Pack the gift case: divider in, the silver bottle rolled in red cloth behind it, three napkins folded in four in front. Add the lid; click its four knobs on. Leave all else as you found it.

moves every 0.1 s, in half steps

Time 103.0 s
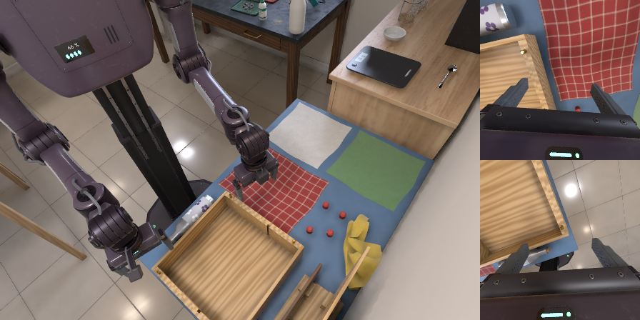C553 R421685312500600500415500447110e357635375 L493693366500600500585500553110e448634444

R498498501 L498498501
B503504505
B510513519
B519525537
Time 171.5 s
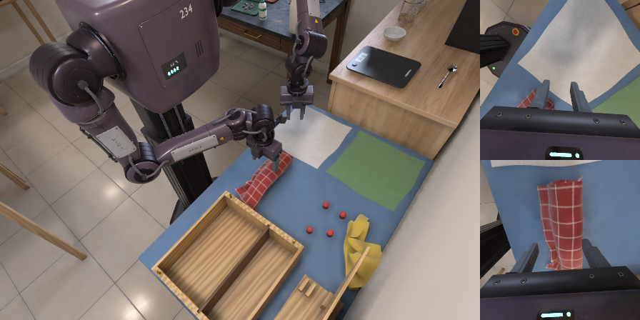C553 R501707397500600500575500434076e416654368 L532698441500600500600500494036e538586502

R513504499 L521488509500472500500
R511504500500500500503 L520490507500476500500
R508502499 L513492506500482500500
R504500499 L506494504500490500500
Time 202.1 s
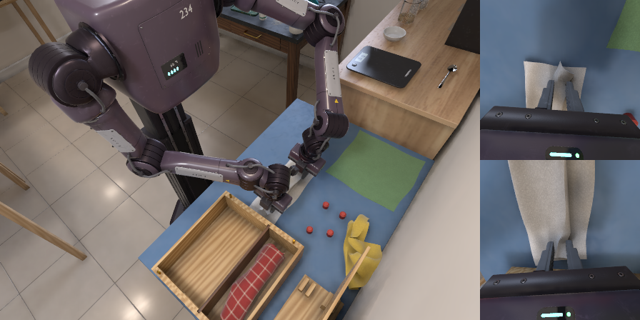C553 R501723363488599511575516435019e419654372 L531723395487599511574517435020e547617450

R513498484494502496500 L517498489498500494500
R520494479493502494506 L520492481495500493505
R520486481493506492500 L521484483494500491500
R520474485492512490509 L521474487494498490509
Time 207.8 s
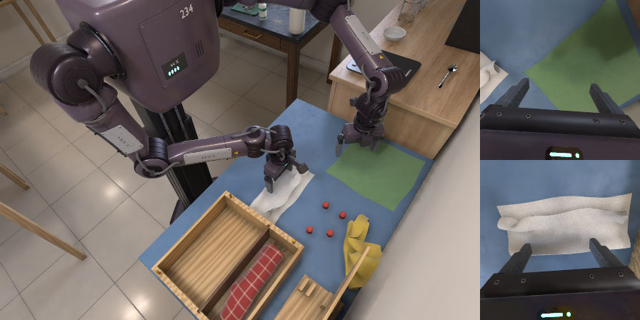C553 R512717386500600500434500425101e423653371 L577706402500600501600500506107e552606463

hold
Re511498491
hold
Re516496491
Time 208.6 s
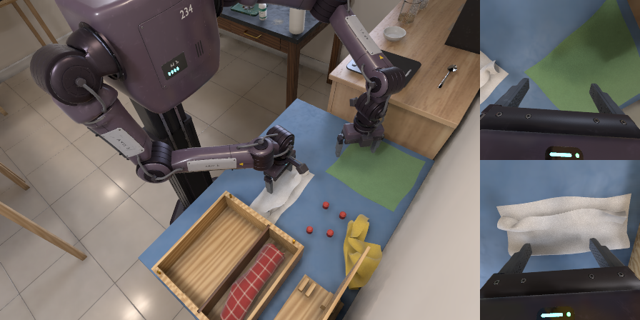C553 R512717386501600500434500425101e427652366 L577706402500600501600500506107e552606463

Re528492489
Re529490486
R498506501500500500506e529490482
R498520501e524490480
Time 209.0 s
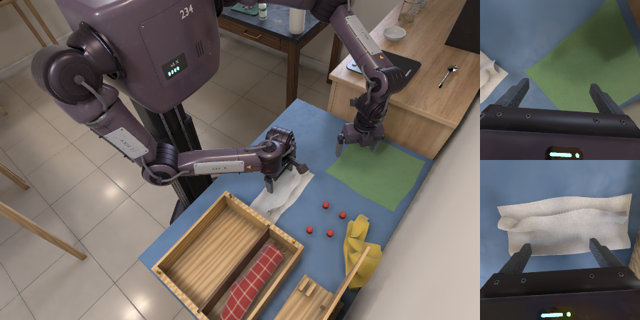C553 R513717386501600500434500425101e432651363 L577706402500600501600500506107e552606463

R499530498
R504528494
R511520489
R517510484
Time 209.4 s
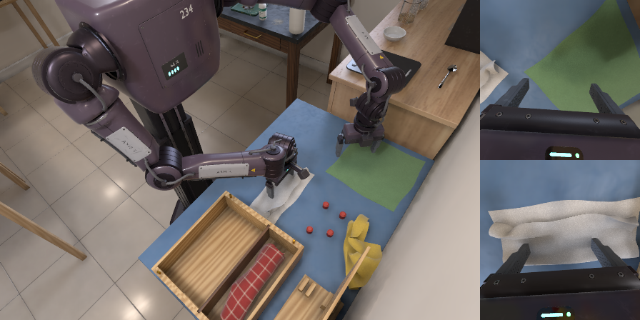C553 R514723385500600500434500425107e435649359 L577706402500600501600500506107e552606463

R520502481e534484488
R521498478e538480482
R521498478e537480485
R521498478e533482491
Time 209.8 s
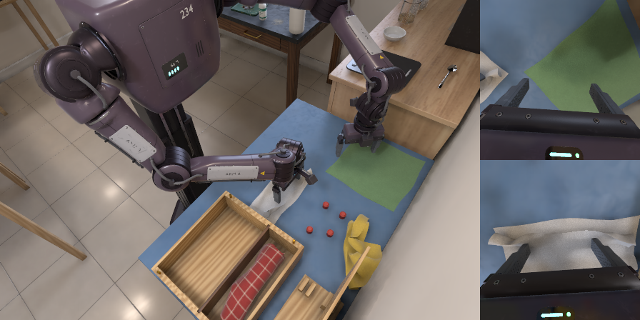C553 R519724381500600500434500425107e442646356 L577706402500600501600500506107e552606463

R521498478
R521498478
R521498478e534478493
R521498478
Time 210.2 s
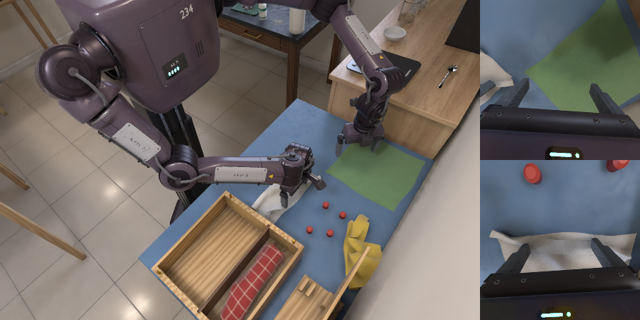C553 R525724375500600500434500425107e447642354 L577706402500600501600500506107e552606464

R518490480500500500496
R510478487
R500468494500500500490
R492460501e505496496
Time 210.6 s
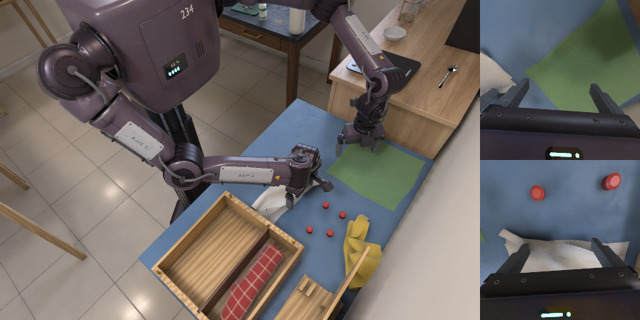C553 R528721372500600500434500425107e450640353 L577706401500600501600500506107e552606464

R481458507500500500470e503498497
R469464515e493506503
R466474518e491506504
R479486513e510490487
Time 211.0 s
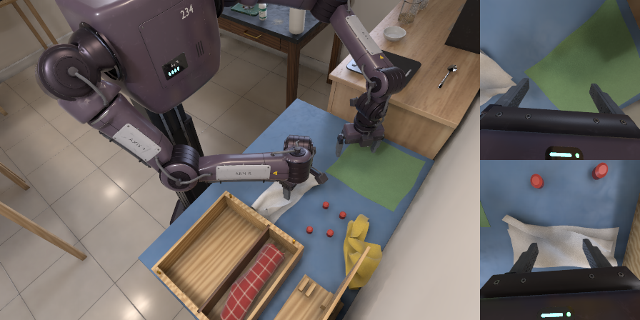C553 R523712375501600500434501425077e447642353 L577706402500600501600500506107e552606464

Re527474470
Re531468464
Re530466466
R496498500e529464469
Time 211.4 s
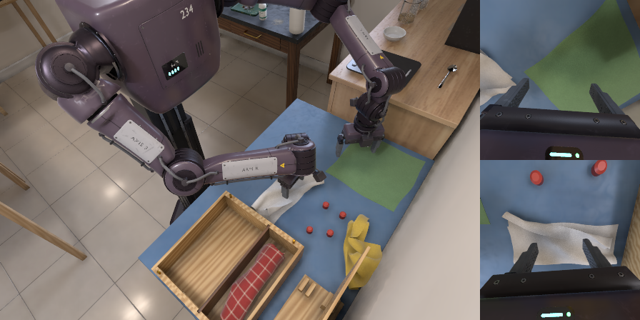C553 R523712376500600500434500425077e453636346 L577706401500600501600500506107e552606463

Re529464471
Re528462474
Re529460475
Re529458480
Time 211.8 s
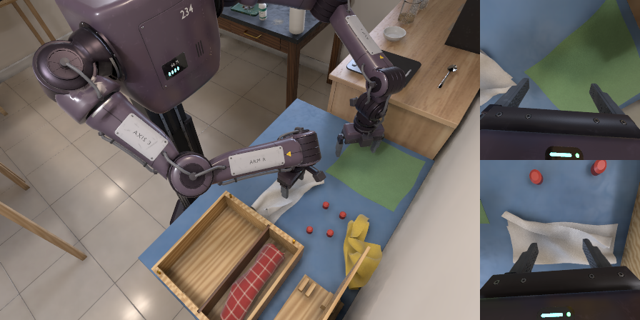C553 R522712376500600500434500425077e458628340 L577706402500600501600500506107e552606464

Re528456484
Re529454486
R487494505500500500476e520464485
R466484518e501484482
